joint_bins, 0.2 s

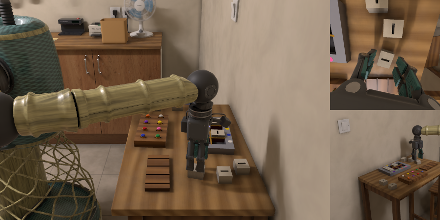R joints 102 37 81 85 99 89 -137, 849 -171 57, 0 0 -100, 8 -100 0, 55. Torso joints 505. Camera 1008 -863 571, -32 84 -45, 94 35 0

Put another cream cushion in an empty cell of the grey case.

126 129 127 129 127 126 130 125 128
